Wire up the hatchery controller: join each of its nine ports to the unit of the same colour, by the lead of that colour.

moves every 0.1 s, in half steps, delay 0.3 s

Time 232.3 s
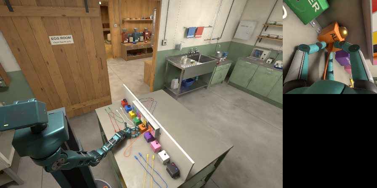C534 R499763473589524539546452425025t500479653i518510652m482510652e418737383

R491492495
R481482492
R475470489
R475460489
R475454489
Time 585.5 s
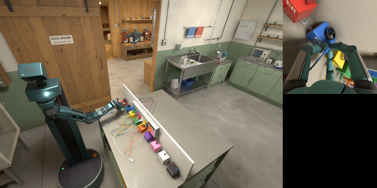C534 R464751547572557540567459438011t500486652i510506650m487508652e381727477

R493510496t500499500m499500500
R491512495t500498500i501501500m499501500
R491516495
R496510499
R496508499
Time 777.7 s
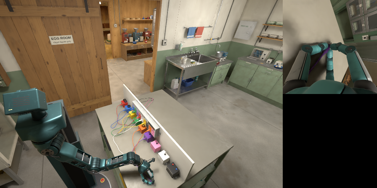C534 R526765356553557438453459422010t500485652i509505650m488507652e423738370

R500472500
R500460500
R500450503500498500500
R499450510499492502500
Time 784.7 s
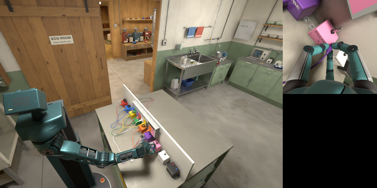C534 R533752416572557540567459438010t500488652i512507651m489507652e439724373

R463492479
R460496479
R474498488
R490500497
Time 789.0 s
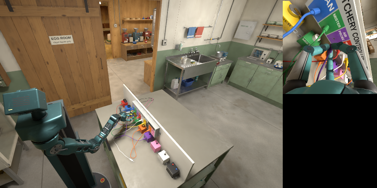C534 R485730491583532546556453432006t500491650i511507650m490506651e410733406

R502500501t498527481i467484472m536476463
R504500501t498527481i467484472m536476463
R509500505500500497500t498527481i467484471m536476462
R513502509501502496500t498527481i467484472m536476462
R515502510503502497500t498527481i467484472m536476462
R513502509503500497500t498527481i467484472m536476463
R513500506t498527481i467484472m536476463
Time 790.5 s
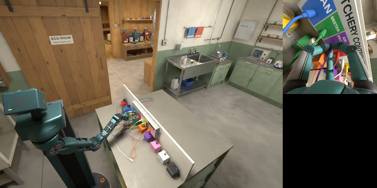C534 R491731495584528546554452431006t500491650i511506650m490506651e413730409

R504502501
hold
R504502501501502498500
R506502502503502497500
R509502505501500496500
R512502505501500496500
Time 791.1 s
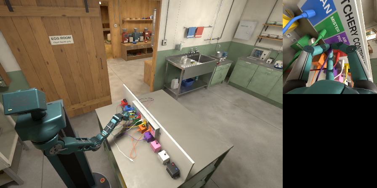C534 R491731495584528546554452431006t500491650i511506650m490506651e413729409

R513500506503500497500
R518502507503500497500
R521500510503500497500
R522500511504500495500
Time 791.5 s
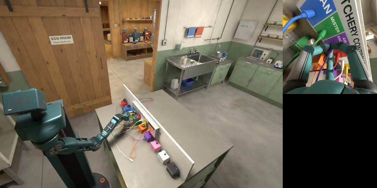C534 R492731496585525546552451430006t500491650i511506650m490506651e413730409

R524500512
R525500511501500496500
R526500512
hold
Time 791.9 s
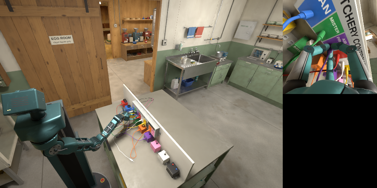C534 R493731496585522547552451430006t500491650i511506650m490506651e414729409

hold
hold
hold
hold
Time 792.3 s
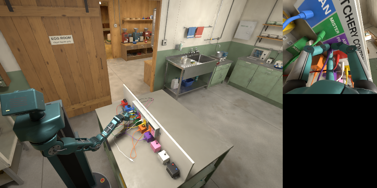C534 R493731497585522547552451430006t500491650i511506650m490506651e414729409

R518500507
R510500503
R506500502
R503500500i467481470m536479467
Rt500519487i474485480m528484478
Rt500503497i491495495m509495494
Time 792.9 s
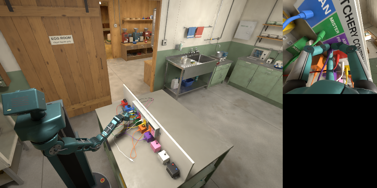C534 R493731496585522547551451430006t500491650i511506650m490506651e413730408

Rt500490502i505503502m495503501
Rt500489502i507504502m492504501
Rt500489503i507504502m492505502
Rt500493502m493504502
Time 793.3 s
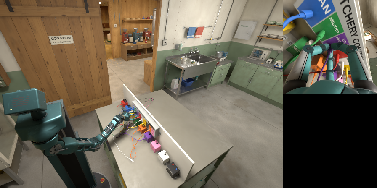C534 R493731496586521547551451430010t500488650i512507651m488507651e413730408

Rt500495501
Rt500497501
Rt500499501
hold
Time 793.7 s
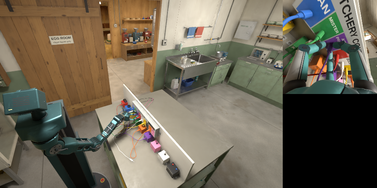C534 R493730496586521547551451430026t500477653i516510652m481511653e413730408

Rt500501500i503502502
Rt500502499m499500500
Rt500500499i505503502m498501500
R497498500
R491494495i506503502
R481486489m498501500
R469478484i500500499
R460468479i498499499
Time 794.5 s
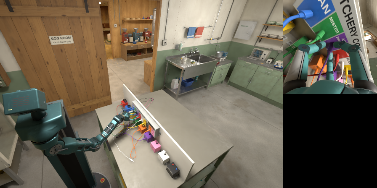C534 R493730496586521547551451430029t500477653i520511653m480511653e412731408

R455462475501502498500t500501500m501500500
R464450474504502498500i498499500
R480438477507504498500m502499500
R501418483510508498500
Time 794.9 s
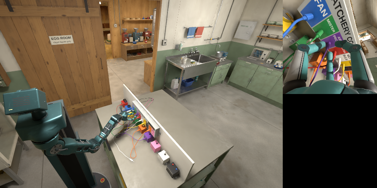C534 R487726493585521547551451430031t500477653i521512653m479512653e410733406

R519406487513510498500
R532398488514510496500
R534396487515510495500
R534394487517512496500
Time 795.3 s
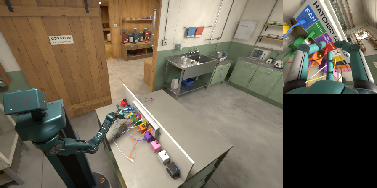C534 R483713488587518546548453426028t500478653i519511653m480511653e409734406

R534392487517512496500
R535394490517510496500
R535394490515510495500
R534394487515512495500
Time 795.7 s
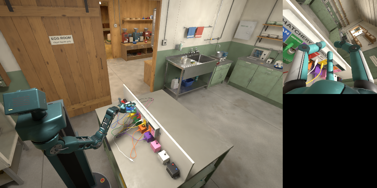C534 R490688485591510539540462417028t500478653i519511653m481511653e417723414

R534394487515512497500
R534394487517510496500
R533394489515510495500
R533394489515510495500
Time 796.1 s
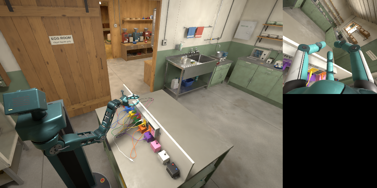C534 R498665483595503532532471410028t500478653i519511653m481511653e425710420

R534394487517510496500
R534394487517510496500
R533394489514510496500
R532398490514510496500
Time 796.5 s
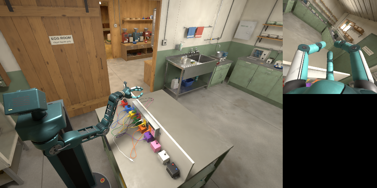C534 R506642480597497525524481405028t500478653i519511653m481511653e431695423

R529406491514510496500
R522430493511508496500
R515452495508504497500
R508476497
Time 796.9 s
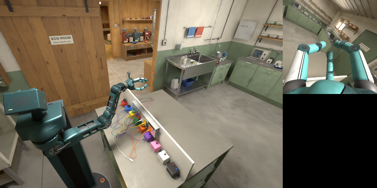C534 R513620478598492517516491402028t500478653i519511653m481511653e435677425

hold
hold
hold
hold
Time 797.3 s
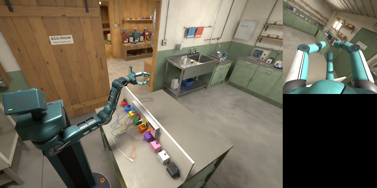C534 R516612477599490514513496401028t500478653i519511653m481511653e436672425

hold
B497500500
B491500500
B483500500
B476500500
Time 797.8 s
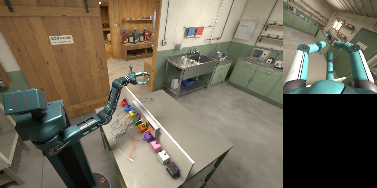C534 R516612477599490514513496401028t500478653i519511653m481511653e436672425

B470500500
B464500500
B458500500
B452500500
